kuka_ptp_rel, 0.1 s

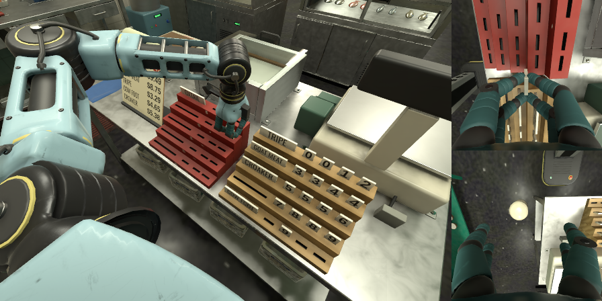R joints 10 117 3 105 -60 95 105, 375 -425 340, 0 0 -100, 0 100 0, 112, tips 19 -66 131, 19 66 131, -19 66 131, -19 -66 131. L joints 115 67 -117 116 -92 81 47, 455 302 181, 13 9 -99, 99 0 13, 0, tips 19 7 131, 19 -9 131, -19 -6 130, -19 5 130. Torso joints 802. Base. Head 39 50. Camera 113 48 597, 50 40 -77, 63 -78 0

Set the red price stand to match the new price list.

L: PTP_REL {A1 -0.22, A2 -0.11, A3 0.50, A4 -4.28, A5 0.47, A6 0.50, A7 -4.22}
L: GRIP(0.0)
